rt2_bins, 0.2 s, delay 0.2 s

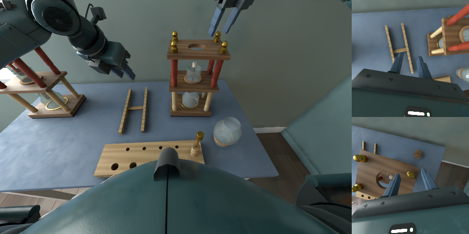R 576 -174 318, 31 15 -94, 44 -90 0, 54. L 478 146 220, 47 -18 -86, -34 -94 0, 36. Base. Head -3 50. Camera 106 -4 431, 64 -3 -77, -5 -100 0

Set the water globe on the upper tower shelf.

0 108 127 133 128 128 144 82 128 128 128 128 128 128 172 128 128 128 128 128
